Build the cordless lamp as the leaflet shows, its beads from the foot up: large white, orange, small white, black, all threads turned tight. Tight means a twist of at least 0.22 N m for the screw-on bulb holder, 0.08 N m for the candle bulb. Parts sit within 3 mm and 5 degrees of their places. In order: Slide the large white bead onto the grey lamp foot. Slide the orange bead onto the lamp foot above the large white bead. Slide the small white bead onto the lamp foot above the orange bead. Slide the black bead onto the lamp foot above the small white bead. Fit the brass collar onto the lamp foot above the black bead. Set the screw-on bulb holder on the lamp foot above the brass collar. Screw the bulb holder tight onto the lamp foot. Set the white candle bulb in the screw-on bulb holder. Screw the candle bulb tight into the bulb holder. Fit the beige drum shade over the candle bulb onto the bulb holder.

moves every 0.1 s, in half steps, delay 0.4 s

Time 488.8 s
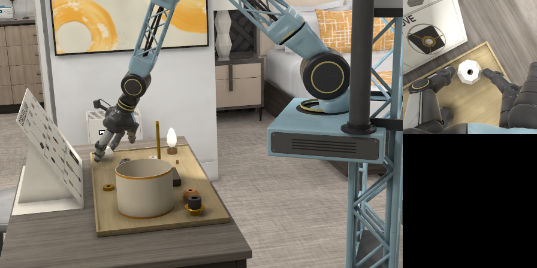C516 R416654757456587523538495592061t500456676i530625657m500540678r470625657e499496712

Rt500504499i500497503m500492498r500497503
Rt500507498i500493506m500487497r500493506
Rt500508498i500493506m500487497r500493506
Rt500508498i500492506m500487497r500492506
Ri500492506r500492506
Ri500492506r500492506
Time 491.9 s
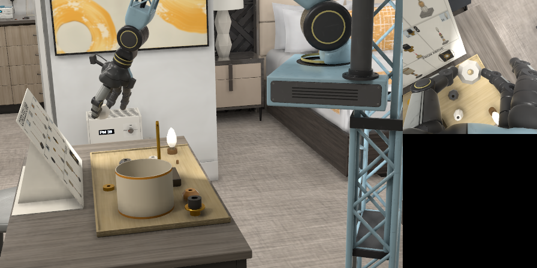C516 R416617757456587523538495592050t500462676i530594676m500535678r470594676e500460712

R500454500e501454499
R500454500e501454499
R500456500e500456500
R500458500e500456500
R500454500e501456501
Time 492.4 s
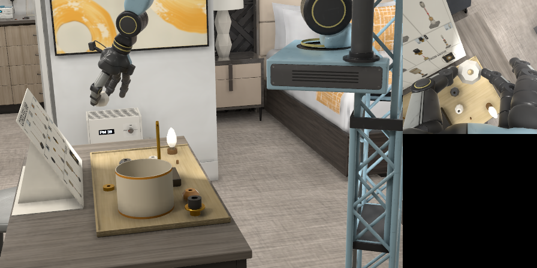C516 R416608757456587523538495592050t500462676i530594676m500535678r470594676e500449713

R501454501e500456500
R503458500e497456500
R501466499e492462500
R500474500e494472500
R500484500e497484500
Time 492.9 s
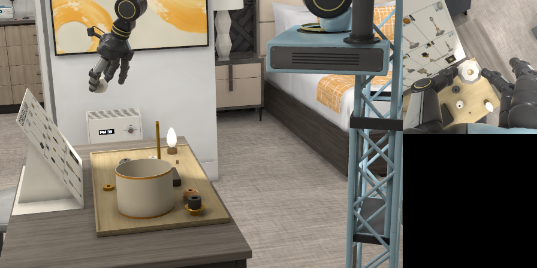C516 R416596757456587523538495592050t500462676i530594676m500535678r470594676e500438713

Re500494500
hold
hold
R500496500500502500500
R503498497500504500500
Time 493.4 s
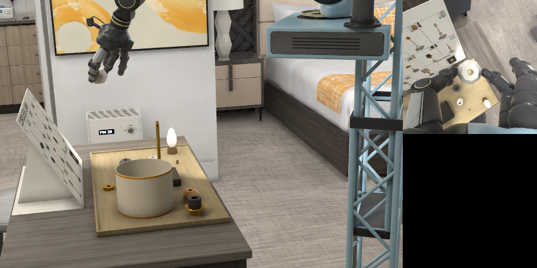C516 R416589757456587523538495592050t500462676i530594676m500535678r470594676e499430713

R513502484500510500500
R525506472500516500500
R542510449500518500500
R558514433501518501500
R570518420503516500500e509502394
R575520416501516499500e515504394
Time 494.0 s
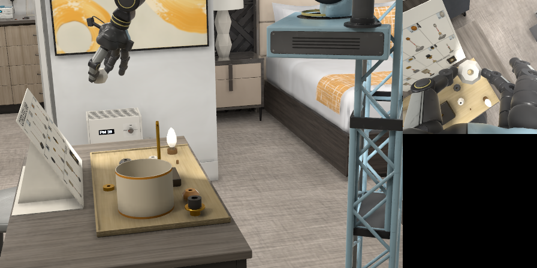C516 R416589757456587524540495591050t500462676i530594676m500535678r470594676e499430709

R575520416501514499500
R575520416501514499500
R575520416501514499500
R572522419501514499500
R566522425501518499500e528520398
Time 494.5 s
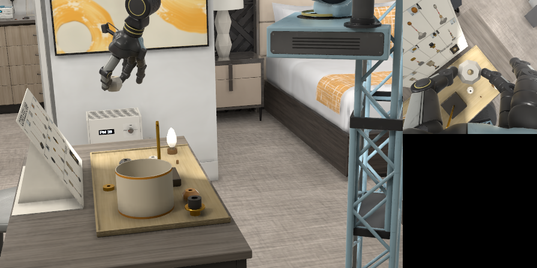C516 R431593739460586531554495584050t500462676i530594676m500535678r470594676e500430687

R559520432500520500500e529520405
R542518452500520500500e524524419
R521516476501516499500e514528435
R506512491501510499500e504522462
R501508499e499512484
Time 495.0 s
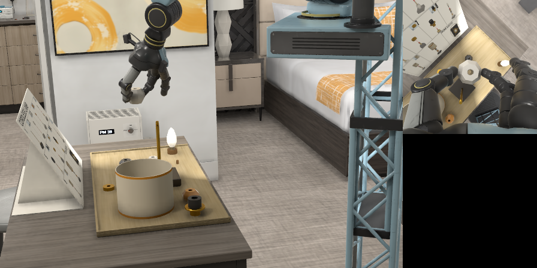C516 R449599718465586536565495576050t500462676i530594676m500535678r470594676e506433661

R501504501e497506497
Re499502499
hold
hold
hold
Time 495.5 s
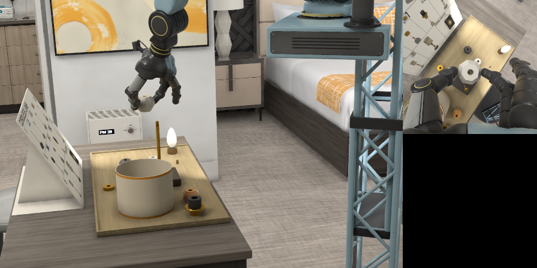C516 R455602711469586540574495568050t500462676i530594676m500535678r470594676e509437648

R503498497
R507498493
R513500484
R518500476
R525500469500502500500
R530500465
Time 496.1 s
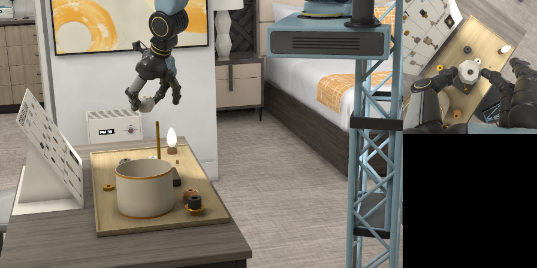C516 R455603711469586540573495568050t500462676i530594676m500535678r470594676e509438647

R530502465
R524504470
R514510483
R507516493
R503520500
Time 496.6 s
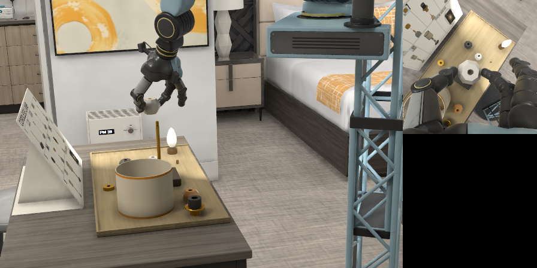C516 R460603704470586540574495567050t500462676i530594676m500535678r470594676e514438641

R500520500
R500522500
R501530499501500501500e479528493
R500544500504500504500e470546485
R501558499507500507500e462562479
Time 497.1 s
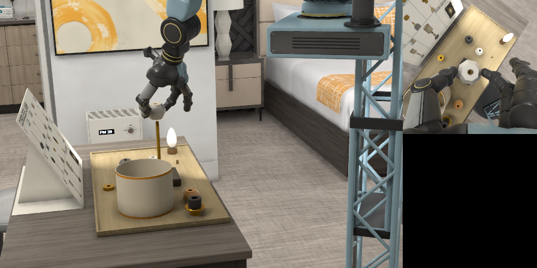C516 R464606700470586540574495567050t500462676i530594676m500535678r470594676e514440637

R501572499510500510500e453582473
R501584499511498511500
R503588497513498513500
R501586499511498511500
R501576499511498511500e486608452
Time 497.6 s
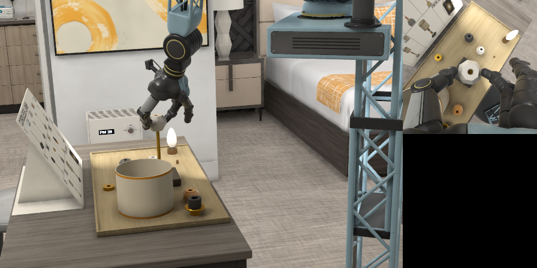C516 R464616700468584543574494567049t500462676i530594676m500535678r470594676e507449635

R503566500509500508500e496596456
R501554499506500506500
R500540500
R501528501501498501500
R501520501
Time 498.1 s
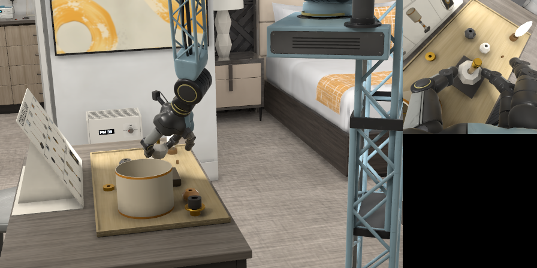C516 R464637700460576551574494567049t500462675i530594676m500535678r470594676e498477625

R500514500
R500508500
hold
hold
hold
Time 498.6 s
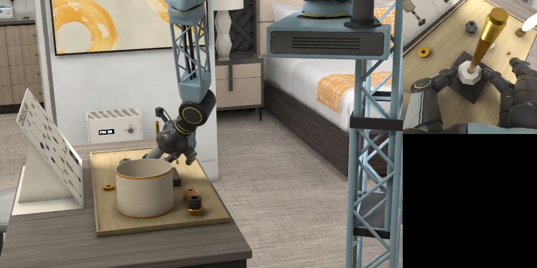C516 R464648700457573553574494567049t500462675i530594676m500535678r470594676e497490620

Rt500503500m500493499
Rt500499500m500499500
Rm500501500
hold
Rt500499500m500501500
Ri500502499m500502500r500502499
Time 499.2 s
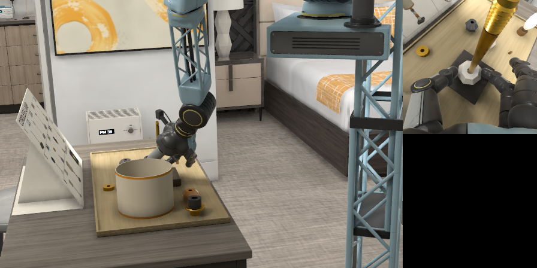C516 R464649700457573553574494567050t500462676i530594676m500535678r470594676e496491620

Rt500496500m500504500
Rt500497500
Ri500508497r500508497
Ri500518490r500514492
R499498501i500520488r500517490
R499492501i500518488r500516489
R500480500499498499500i500512492r500512492
